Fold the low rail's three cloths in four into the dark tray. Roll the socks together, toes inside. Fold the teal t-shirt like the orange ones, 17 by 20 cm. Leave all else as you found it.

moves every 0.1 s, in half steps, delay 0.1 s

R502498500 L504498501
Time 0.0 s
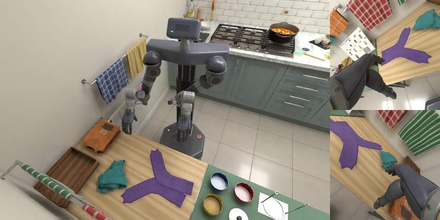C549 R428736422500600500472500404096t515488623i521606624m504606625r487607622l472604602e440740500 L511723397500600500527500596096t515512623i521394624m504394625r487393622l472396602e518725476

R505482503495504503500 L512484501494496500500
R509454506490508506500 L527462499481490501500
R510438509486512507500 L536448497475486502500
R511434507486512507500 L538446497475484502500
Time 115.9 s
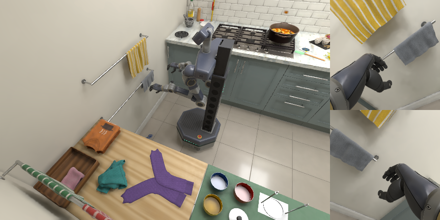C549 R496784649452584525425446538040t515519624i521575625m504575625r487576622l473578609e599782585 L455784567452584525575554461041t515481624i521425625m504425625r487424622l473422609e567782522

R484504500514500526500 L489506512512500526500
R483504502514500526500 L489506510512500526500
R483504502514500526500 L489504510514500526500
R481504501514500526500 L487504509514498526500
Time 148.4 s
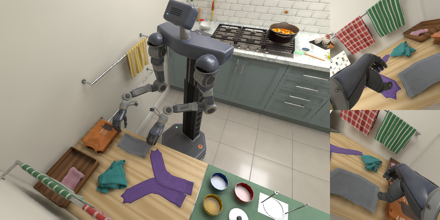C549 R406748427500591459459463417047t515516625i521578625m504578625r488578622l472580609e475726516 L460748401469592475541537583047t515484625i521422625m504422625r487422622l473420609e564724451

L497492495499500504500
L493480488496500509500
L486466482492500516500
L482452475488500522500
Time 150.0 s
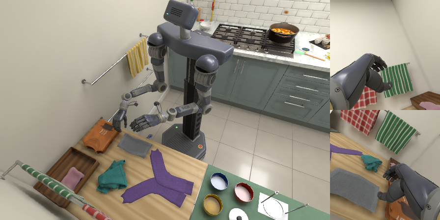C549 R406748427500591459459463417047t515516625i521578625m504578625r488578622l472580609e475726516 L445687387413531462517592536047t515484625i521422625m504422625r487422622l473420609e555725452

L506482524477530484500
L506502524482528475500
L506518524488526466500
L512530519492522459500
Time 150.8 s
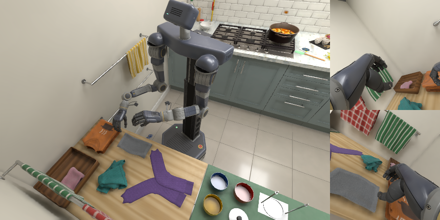C549 R406748427500591459459463417047t515516625i521578625m504578625r488578622l472580609e475726516 L450692394426566486565575506047t515484625i521422625m504422625r487422622l473420609e548726443

L559544463514478454500
L563536462515472458500
L567528463514468462500
L567522465514466469500
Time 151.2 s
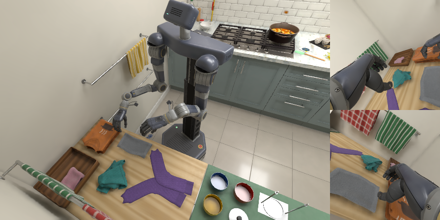C549 R406748427500591459459463417047t515516625i521578625m504578625r488578622l472580609e475726516 L463703386455588485585547525047t515484625i521422625m504422625r487422622l473420609e545726437

L563516471515468475500
L555512477514470479500
L548506483510474484500e498496477
L538502487507478487500
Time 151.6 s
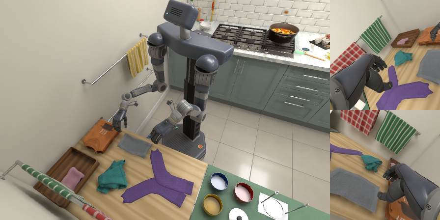C549 R406748427500591459459463417047t515516625i521578625m504578625r488578622l472580609e475726516 L478708380478597487583526550047t515484625i521422625m504422625r487422622l473420609e543725433

L527502492504484491500
L515500498503490495500
L508500500
hold
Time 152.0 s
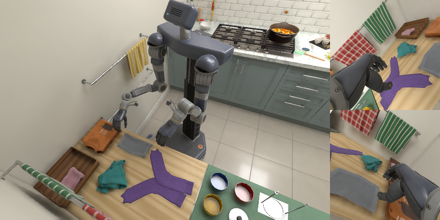C549 R406748427500591459459463417047t515516625i521578625m504578625r488578622l472580609e475726516 L485708377486598489577517562047t515484625i521422625m504422625r487422622l473420609e543725430

hold
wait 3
R500496498498500501500
R502492492495498503500
R504486484492496506500
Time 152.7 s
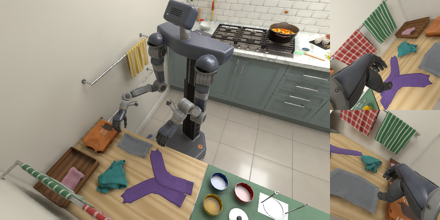C549 R406748427499591458459461417047t515516625i521578625m504578625r488578622l472580609e475726516 L485708377486599489577517562047t515484625i521422625m504422625r487422622l473420609e543725430

R504478476489496510500
R504472468485494511500
R503468464482494512500
R504462460480494513500
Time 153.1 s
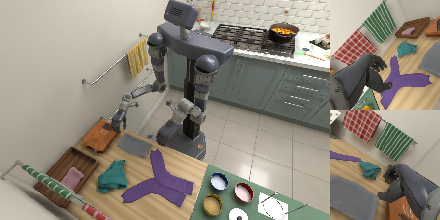C549 R407743420495586450466451420047t515516625i521578625m504578625r488578622l472580609e475726515 L485708377486599489577517562047t515484625i521422625m504422625r487422622l473420609e543725430

R505456458478496515500
R505452456477498519500
R503448455475498518500e487498495
R499448456475502518500e485498494
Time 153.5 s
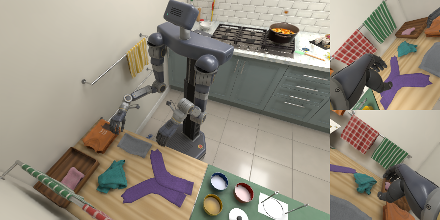C549 R407733409486575436475434429047t515516625i521578625m504578625r488578622l472580609e474726514 L485708377486599489577517562047t515484625i521422625m504422625r487422622l473420609e543725430

R494450459475506518500e485498492
R493450461475510516500e486498490
R488454468480514515500e486498490
R485464471484516513500e484498490
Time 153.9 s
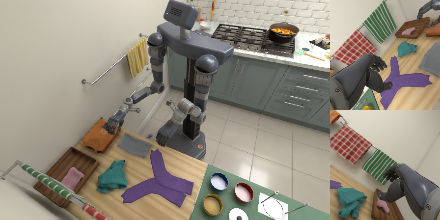C549 R405721400474560424481420444047t515516625i521578625m504578625r488578622l472580609e471725512 L485709377486599489577517562047t515484625i521422625m504422625r487422622l473420609e543725430

R482474475487520509500e482496489
R481488479494522507500e482496491
R479504484503524503500e480496491
R481520487510524501500e480496491
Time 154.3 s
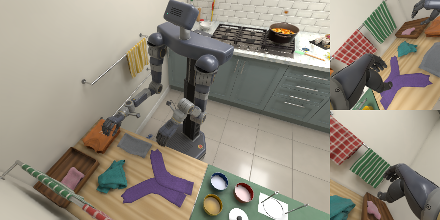C549 R400717394458553426478415452047t515516625i521578625m504578625r488578622l472580609e467724510 L485708377486599489577517562047t515484625i521422625m504422625r487422622l473420609e543725430

R484540490519522499500e478494490
R491558494528520495500e478494490
R500574500537516491500e476494490
R507586506546510489500
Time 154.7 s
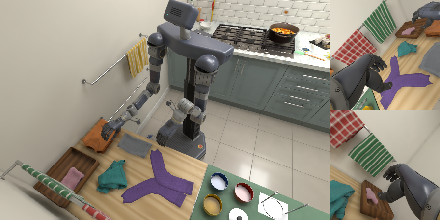C549 R396728392449565444467425442047t515516625i521578625m504578625r488578622l472580609e462723508 L485709377486599489577517562047t515484625i521422625m504422625r487422622l473420609e543725430

R512592511552504489500
R511584515554498489500
R508572518556492492500
R504556517554484491500
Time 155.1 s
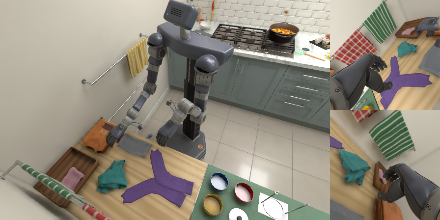C549 R398749396454585476462456419047t515516625i521578625m504578625r488578622l472580609e456721505 L485708377486599489577517562047t515484625i521422625m504422625r487422622l473420609e543725430

R506542518551478488500e462476472
R512532518549472488500e464474470
R521524516545464485500e462474472
R527516517540458481500e461472474
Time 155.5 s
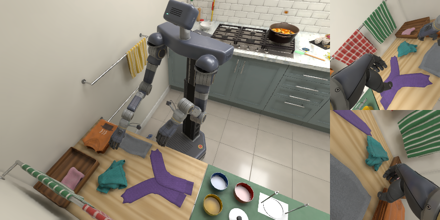C549 R401758401463593504477494403047t515516625i521578625m504578625r488578622l472580609e447716500 L485708377486599489577517562047t515484625i521422625m504422625r487422622l473420609e543725430

R531508516534456482500e465472477
R535500517530452481500e466470479
R535494517524450479500e466470479
R535484515518450480500e468470481
